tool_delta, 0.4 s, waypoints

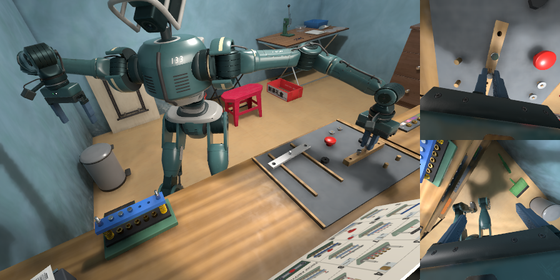R -493 313 606, 0 100 0, -98 0 20, 110. L 529 563 612, 0 100 0, -44 0 90, 14. Base. Camera 623, -8 60 80, 99 13 0

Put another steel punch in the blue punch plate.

R500500500 L503501468500500500494 B500500500
